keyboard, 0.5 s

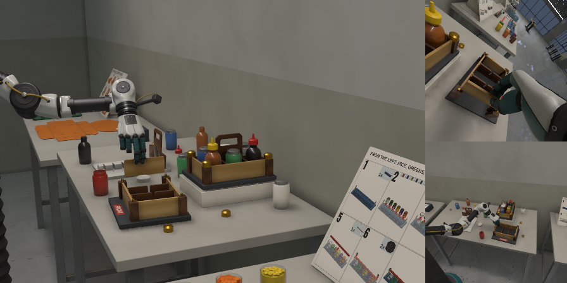R -236 445 1708, 3 100 -3, 29 -4 -96, 0, tips 15 39 124, 24 54 125, 6 54 125, -9 40 58, -20 38 57. Base. Camera 1431, -1 23 97, 100 2 0

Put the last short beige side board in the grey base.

> a2 f9 w1 k1 x1
